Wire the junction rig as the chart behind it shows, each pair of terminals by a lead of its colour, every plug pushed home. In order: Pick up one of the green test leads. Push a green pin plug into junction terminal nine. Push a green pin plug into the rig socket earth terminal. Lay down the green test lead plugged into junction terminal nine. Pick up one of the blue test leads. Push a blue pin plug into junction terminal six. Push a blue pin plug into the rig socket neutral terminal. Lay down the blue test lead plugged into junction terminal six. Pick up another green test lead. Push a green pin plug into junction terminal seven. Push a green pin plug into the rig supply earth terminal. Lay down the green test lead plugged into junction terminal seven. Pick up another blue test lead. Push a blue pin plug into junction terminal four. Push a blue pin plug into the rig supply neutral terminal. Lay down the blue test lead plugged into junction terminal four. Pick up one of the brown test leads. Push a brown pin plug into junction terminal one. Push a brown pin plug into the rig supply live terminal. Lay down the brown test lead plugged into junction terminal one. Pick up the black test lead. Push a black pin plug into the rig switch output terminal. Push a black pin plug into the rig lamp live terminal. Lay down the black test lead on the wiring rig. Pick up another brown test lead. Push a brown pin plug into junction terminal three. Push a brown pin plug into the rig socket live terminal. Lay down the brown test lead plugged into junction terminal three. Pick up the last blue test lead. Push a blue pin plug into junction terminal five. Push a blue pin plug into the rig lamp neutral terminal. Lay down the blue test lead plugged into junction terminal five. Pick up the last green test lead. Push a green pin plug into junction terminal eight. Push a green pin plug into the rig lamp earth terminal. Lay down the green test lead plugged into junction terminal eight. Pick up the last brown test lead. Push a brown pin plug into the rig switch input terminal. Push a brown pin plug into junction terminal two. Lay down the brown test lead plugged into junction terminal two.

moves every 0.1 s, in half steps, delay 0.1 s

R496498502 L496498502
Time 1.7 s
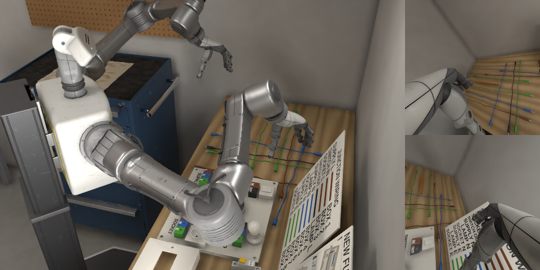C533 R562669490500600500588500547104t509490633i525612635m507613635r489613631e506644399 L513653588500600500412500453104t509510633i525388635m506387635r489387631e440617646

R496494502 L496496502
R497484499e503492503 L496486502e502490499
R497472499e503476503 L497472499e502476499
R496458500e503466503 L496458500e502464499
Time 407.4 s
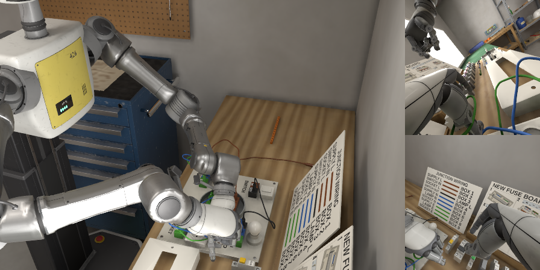C533 R511675414506593536599500485014t515529634i516572636m507547580r489543571e394629384 L507719441495594467514534593048t511494633i516406635m507453580r489456571e483673562

L499496503
L500494504
L500490504
L501486506
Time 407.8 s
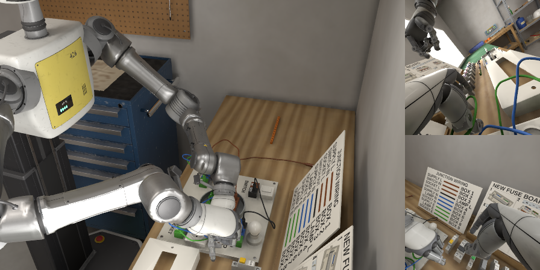C533 R511675414506593536599500485014t515529634i516572636m507547580r489543571e394629384 L507718441495594467514534593047t512492633i516406635m507453580r489456571e483673563

L501482506
L503478507
L504474509t500501500
L505470511
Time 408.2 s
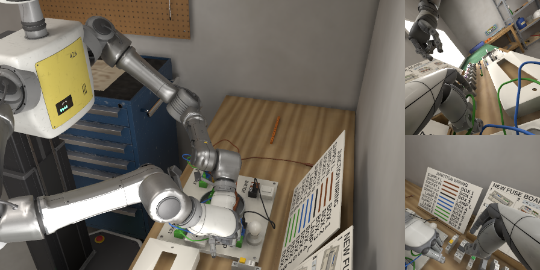C533 R511675414506593536599500485014t515529634i516572636m507547580r489543571e394629384 L508715442495594467514534593047t512492633i516406635m507453580r489456571e485672564

L505468513
L505464513
L507462512
L507460512t500501500
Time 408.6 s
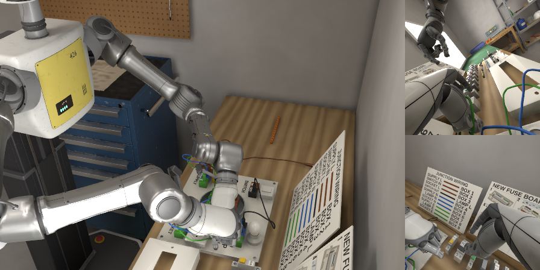C533 R511675414506593536599500485014t515529634i516572636m507547580r489543571e394629384 L509708444495594467514534593047t512492633i516406635m507453580r489456571e487670566

L508462514
L505464511
L503464507
L500468504
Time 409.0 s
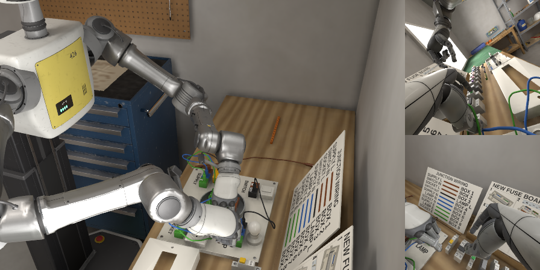C533 R511675414506593536599500485014t515529634i516572636m507547580r489543571e394629384 L511701445495594467514534593047t512492633i516406635m507453580r489456571e489667568

L499476503
L499486503
L499492503
hold
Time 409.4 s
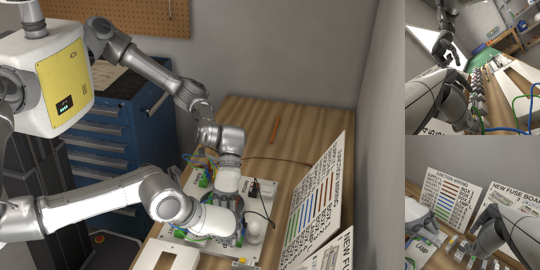C533 R511675414506593536599500485014t515529634i516572636m507547580r489543571e394629384 L511697446495594467514534593047t512493633i516406635m507453580r489456571e490666568

hold
hold
L501482517500498500500t501497497i500503497
L504466535504496498500t502494494i500507494
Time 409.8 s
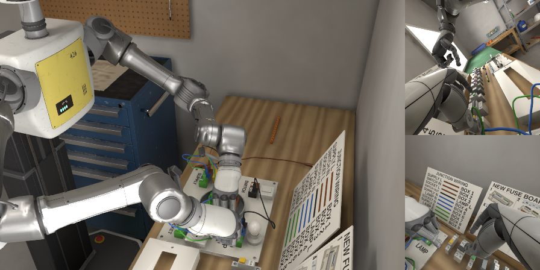C533 R511675413506593536599500485014t515529634i516572636m507547580r489543571e394629384 L511696446495594467513534593046t512491633i516407634m507453580r489456571e490666569

L510454563508496499500t502491491i500509491e523476549
L513454586510494498500t502491492i500509492e526472565
L516462600512492497500t502490495i501509495
L516476604513492495500t502492498i501510498
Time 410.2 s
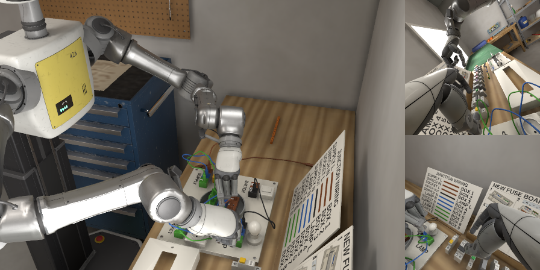C533 R511675414506593536599500485014t515529634i516572636m507547580r489543571e394629384 L514687462499596473509527596028t515480623i517419624m507453580r489456571e495661583

L517488606513492495500i501510500
L518498608513490495500t500497500i501510500
L519502607512490497500t501497500i501505500
L518506608510492498500t501496500i501504500
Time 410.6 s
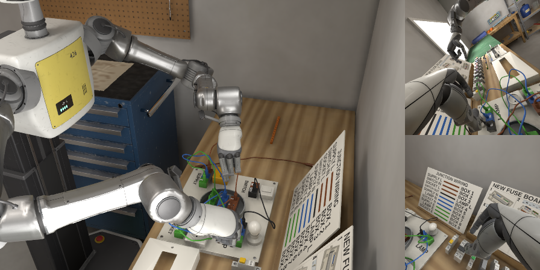C533 R511675414506593536599500485014t515529634i516572636m507547580r489543571e394629384 L518686484505598481504519598016t516474623i518431624m507453580r489456571e495659601

L520506609509492496500t501495500
L520506609507492497500t501495500i500502500
L518504610506492499500t501495500
L518504608506492499500t500497499i500503499
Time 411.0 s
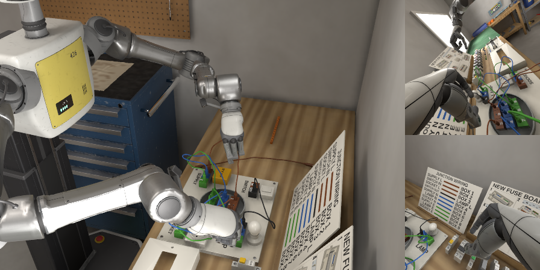C533 R511675414506593536599500485014t515529634i516572636m507547580r489543571e394629384 L523688506508599486498514599009t517468623i518432624m507453580r489456571e491656620

L519504607506492499500t500493498i501508497m500500498r500500498
L521506606505492502500t500499500i499500500m500500501r500501500
L521510606506492504500i499498501m500500501
L520516604506492504500i499496501
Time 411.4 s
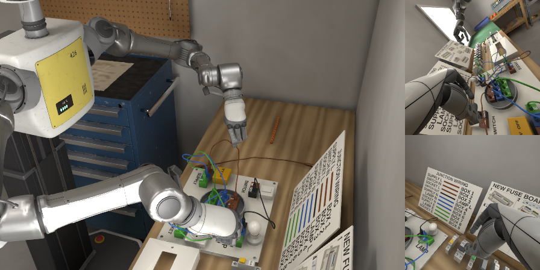C533 R511675414506593536599500485014t515529634i516572636m507547580r489543571e394629384 L527689528508599490492511599005t517465622i518434623m507453580r489457571e485651637

L519526601506494504500r500500501
L517540597506494504500
L516556589507494506500
L514568579507492506500
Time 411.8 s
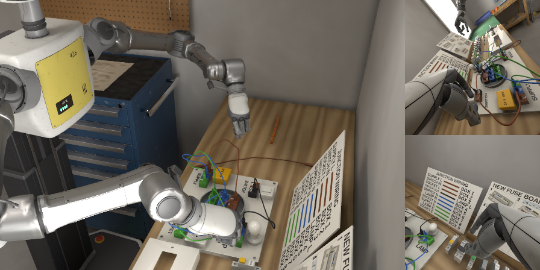C533 R511675414506593535599499485014t515529634i516572636m507547580r489543571e394629384 L531697549505600494487507599007t517466622i518433623m507453580r489457571e477647648

L513578566507494506500
L510586559507494506500
L509588553506494504500
L507584547505494502500
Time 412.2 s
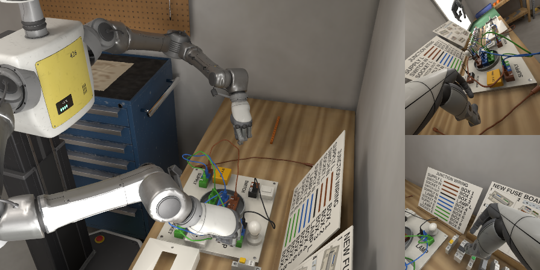C533 R511675414506593535599500485014t515529634i516572636m507547580r489543571e394629384 L534715561501600498483502598007t517466622i518433623m507453580r489457572e473651651

L503564533
L500540522503498501500
L500516511
L499504503
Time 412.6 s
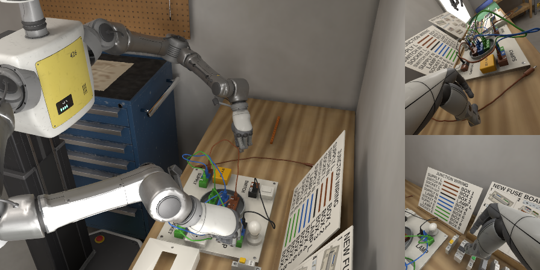C533 R511675414506593535599500485014t515529634i516572636m507547580r489543571e394629384 L535725567499600500481500598007t517466622i518433623m507453580r489457572e471654651

hold
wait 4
L499496498
hold
hold
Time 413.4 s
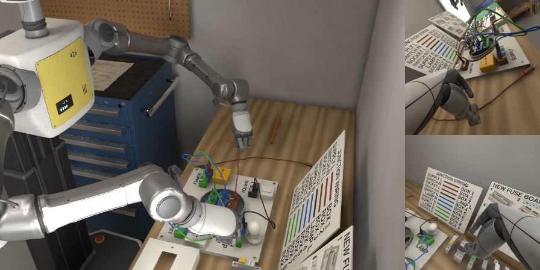C533 R511675414506593535599500485014t515529634i516572636m507547580r489543571e394629385 L535725567500600500481500598007t517466622i518433623m507453580r489457572e471654651

hold
L491518499
L486536497499502498500
L486552497
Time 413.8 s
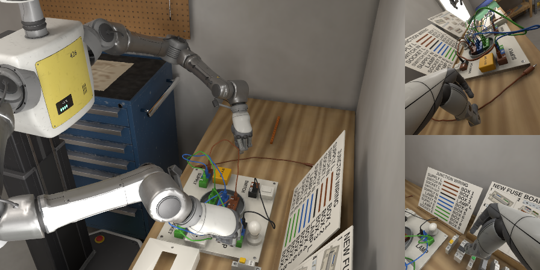C533 R511675414506593535599500485014t515529634i516572636m507547580r489543571e394629385 L534729566500600500481500598007t517466622i518433623m507453580r489457572e470656650

L488552498500502500500
L491542499500502500500
L496526500
hold
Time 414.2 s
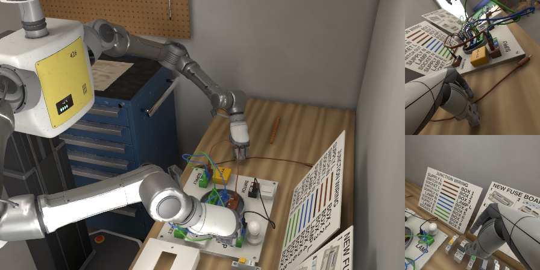C533 R511675414506593535599500485014t515529634i516572636m507547580r489543571e394629385 L532738566500600500483500598007t517466622i518433623m507453580r489457572e469661648

L498502501
hold
Li500499501
Lt500498500i500500501
Lt501495500i500504501
hold
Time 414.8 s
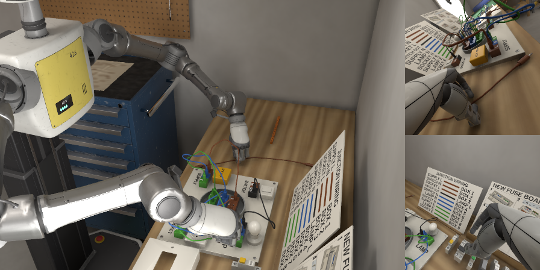C533 R511675414506593535599500485014t515529634i516572636m507547580r489543571e394629385 L532738566500600500483500598006t517465622i519434623m507453580r489457572e469661648

L496504502t501495500i500504501
Lt501495500i501504500
Lt501495500i501504500
Lt501495500i501504500
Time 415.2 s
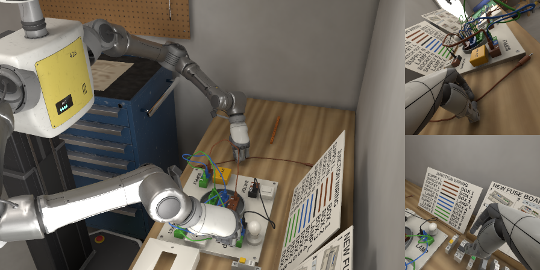C533 R511675414506593535599500485014t515529634i516572636m507547580r489543571e394629385 L532738566500600500483500598000t518458622i519438623m507453580r489457572e469661648

Lt501496500i500503501
Lt501496500i500503501
Lt501496500i500503501
Lt501495500i500504500
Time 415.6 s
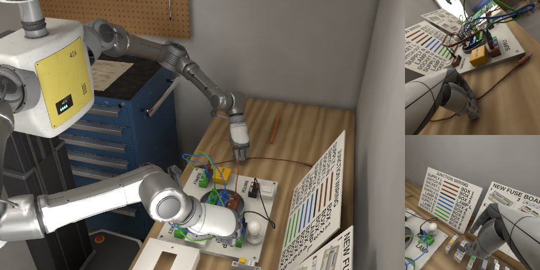C533 R511675414506593535599500485014t515529634i516572636m507547580r489543571e394629385 L532737566500600500483500598000t519455623i520441623m507453580r489457572e469661648

Li500504500
Lt501494497i501505497m500500499r500500499
Lt501488494i502511494m500500497r500500497
Lt502483491i503516491m500500496
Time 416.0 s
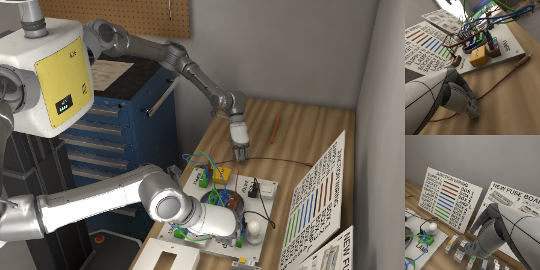C533 R511675414506593535599500485014t515529634i516572636m507547580r489543571e395629385 L532737566500600500483500598000t519454623i520441624m507453580r489457571e469661648

Lt502483492r500500497
Lt502483492m500500497r500500497
Lt502483492m500500497r500500497
Lt502483492m500500497r500500497
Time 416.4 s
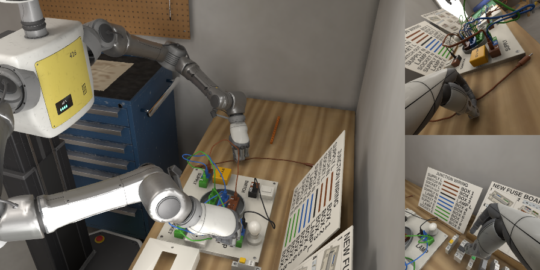C533 R511675414506593535599499485014t515529634i516572636m507547580r489543571e395629385 L532737565500600500483500598000t519454623i520442624m507453575r489457567e469661648

L499504503t502483492m500500497r500499497
Lt502483492m500500497r500499497
Lt502483492m500500497r500499497
Lt502483492m500500497r500499498
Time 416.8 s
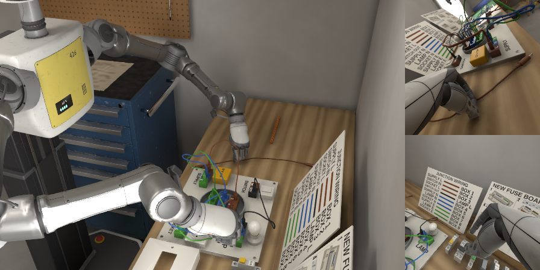C533 R511675414506593535599499485014t515529634i516572636m507547580r489543571e395629385 L532737565500600500483500598000t519454623i520442624m507453571r489456563e469661648

Lt502483492m500499497r500499498
Lt502483492r500499499
R500498504500498500500 L497502503t502483492r499498499
R506500519498496501500 L497496503t502483492
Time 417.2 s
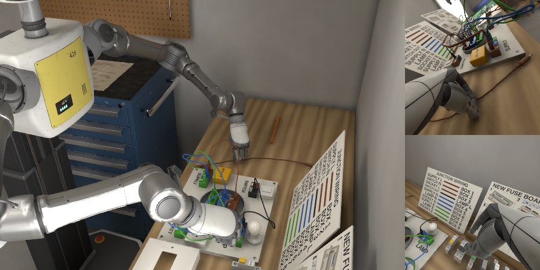C533 R511675414506593535599500485014t515529634i516572636m507547580r489543571e395629385 L532737565500600500483500598000t519454623i519442624m507452568r489455561e469661648

R512502538499492503500 L499486503t502483492
R521502560499486503500 L499470503t502483492
R528500577499482503500 L498452501t502483492
R530502585500482504500 L497432499498502501500t502483492
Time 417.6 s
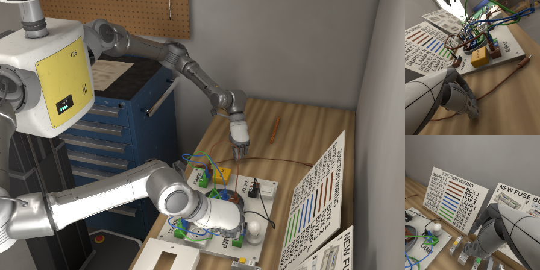C533 R514676423502594535600501493014t515529634i516572636m507547580r489543571e402631387 L532734566500600500483500598000t519454623i519442624m507452568r488453560e469658650

R531502587500482504500 L498416496496504500500t502483492
R532504584500480504500 L498400494496504500500t502483491
R532502586499478503500 L498388494496504500500t502483491
R531502587499478503500e572498541 L498382494494506501500t502483492
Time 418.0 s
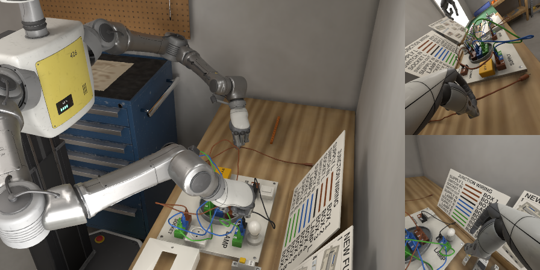C533 R521677441493594535600505507014t515529634i516572636m507547580r489543571e416633394 L532716565501600498485503599000t519454623i519442624m507452568r488453560e471648654

R531504587499480503500 L498380494494506501500t502483492
R530504585498480501500 L497380493494506501500t502483492
R530506585498478501500 L499380492494506501500t502483491
R529506583500478500500 L497380493494506501500t502483491
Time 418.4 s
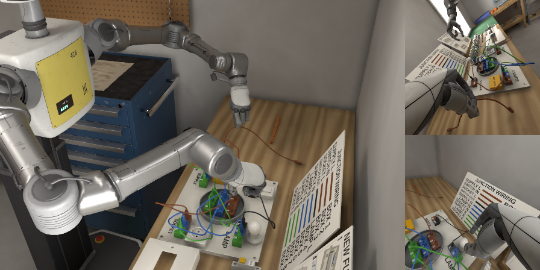C533 R528678459486594532597507522014t515529634i516572636m507547580r489543571e430633404 L532691564501600493489507599000t519454623i519442624m507452568r488453560e473636657

R529508583501480497500 L497380493494506501500t502483492
R530510585501480497500 L497380493494506501500t502483492
R529510583501482497500 L497382493494506501500t502483492e518452492
R529510583503482497500 L498382490494506501500t502483491
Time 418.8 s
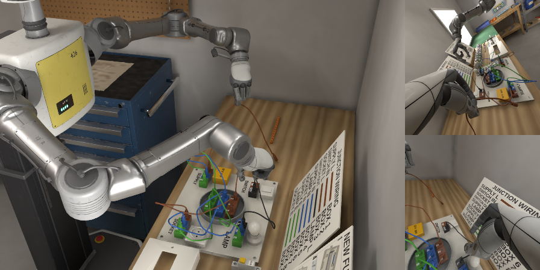C533 R535680476482594530593507537014t515529634i516572636m507547580r489543571e441635416 L532667562501599489493511599000t519454623i519442624m507452568r488453560e475626658

R527510584505482496500 L496382484492506501500t502483491
R529510583504480494500 L496384476492506501500t502483491
R528508581504480494500e546502576 L496388465491508499500t502483492
R527510580504482494500e544498579 L495394448489510500500t502483492
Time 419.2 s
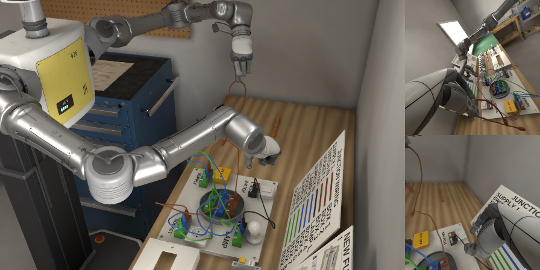C533 R541683494480593529587503550014t515529634i516572636m507547580r489543571e451636430 L532643558500599484497516599000t519454623i519442624m507452568r488453560e479619654

R525508574502484495500 L493404433487510501500t502483492
R517506556501488497500 L492420419487512501500t502483491
R510502535501492497500 L491434408487512499500t502483491
R504498516 L491452402487512501500t502483491
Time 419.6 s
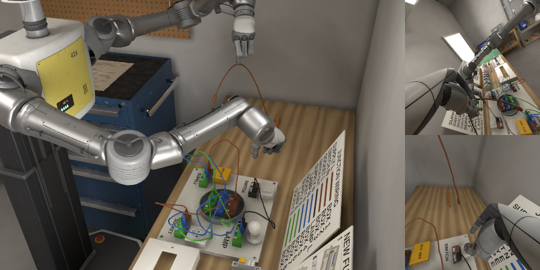C533 R547685508478593529581501559014t515529634i516572636m507547580r489543571e457636443 L531624544498597476505524597000t519454623i519442624m507452568r488453560e490617642

L490464404487510501500t502483492
L492478421489508500500t502483492e535504439
L493486438491506499500t502483492
L494490459493504499500t502483491
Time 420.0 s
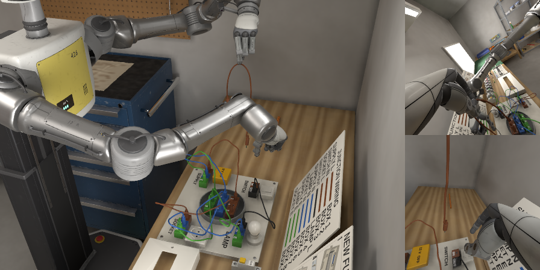C533 R547685509479593529580500559014t515529634i516572636m507547580r489543571e457636443 L530618525496595469512532594000t519454624i519442624m507452568r488453560e497618629

L494494476t502483491
L495498489497502499500t502483492
L496498495t502483492
R495498498 Lt502483492
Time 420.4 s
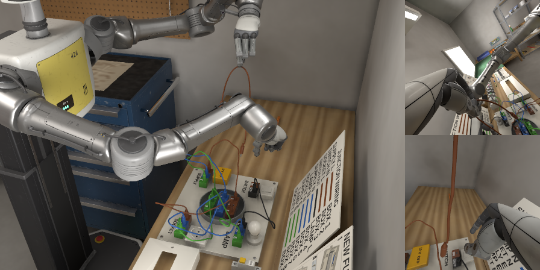C533 R547685509479593529581500559014t515529634i516572636m507547580r489543571e457636443 L530617521495594466514534593000t519454624i519442624m507452568r488453560e498619627

Lt502483491
Lt502483491
Lt502483491
Lt502483492
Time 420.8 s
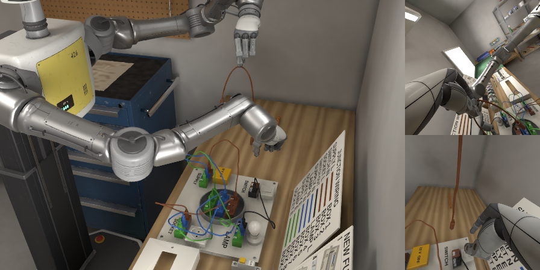C533 R547685509479593529581500559014t515529634i516572636m507547580r489543571e457636443 L530617521495594466514534593000t519454623i519442624m507452568r488453560e498619627

R496496495 L495498498t502483492
Lt502483492
Lt502483491
Lt502483491
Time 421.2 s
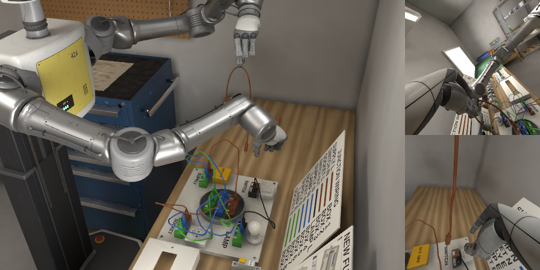C533 R547685509479593529581500559014t515529634i516572636m507547580r489543571e457636443 L530617521495594466514534593000t519454624i519442624m507452568r488453560e498619627

R496498500 Lt502483491
Lt502483492
Lt502483492
Lt502483491
